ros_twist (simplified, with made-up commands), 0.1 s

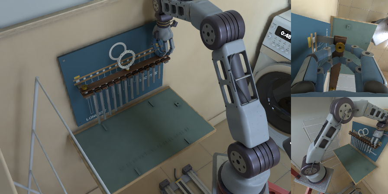R 643 -512 355, 0 0 -100, -83 56 0, 18, tips 18 -16 146, 18 18 146, -18 5 142, -18 -7 142. Base. Camera 505 582 1165, 14 -69 -71, -98 -19 -1

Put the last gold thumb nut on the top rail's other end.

twist: {linear: {x: 0.001, y: -0.003, z: 0.003}, angular: {x: -0.01, y: -0.04, z: -0.10}}
gripper: {position: 0.003}
thumb: {thumb_x: 0.000, thumb_y: 0.000, thumb_z: 0.000}
index: {index_x: 0.000, index_y: 0.000, index_z: 0.000}
middle: {middle_x: 0.000, middle_y: 0.000, middle_z: 0.000}
ring: {ring_x: 0.000, ring_y: 0.000, ring_z: 0.000}
cmd_vel: {linear: {x: 0.000, y: 0.000}, angular: {z: 0.00}}
